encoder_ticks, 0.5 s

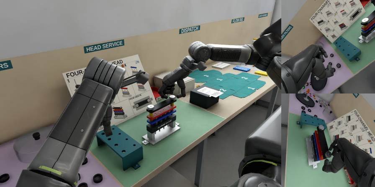R joints 116 45 -92 104 99 -61 10, 508 -102 997, 0 0 -100, 63 78 0, 22, tips 16 21 106, 17 72 107, 6 44 74, -10 40 66, -21 39 60. L joints 121 69 -80 120 88 -85 43, 442 268 1053, 0 0 -100, -99 17 0, 16, tips 17 -25 106, 17 -69 107, 6 -43 74, -10 -41 66, -22 -39 60. Torso joints 199. Base. Camera 3 489 1390, 70 -58 -43, -65 -76 -4
3372,2563,999,3231,3177,1358,2157,22,16,21,106,17,72,107,6,44,74,-10,40,66,-21,39,60,3423,2835,1138,3419,3048,1078,2536,16,17,-25,106,17,-69,107,6,-43,74,-10,-41,66,-22,-39,60,199,0,0,2048

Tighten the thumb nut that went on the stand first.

3302,2498,1114,3042,3412,1191,1650,22,16,21,106,17,73,107,6,44,74,-10,40,65,-21,39,60,3423,2835,1139,3419,3048,1077,2536,16,17,-25,106,17,-69,107,6,-43,74,-10,-41,66,-22,-39,60,199,0,0,2048
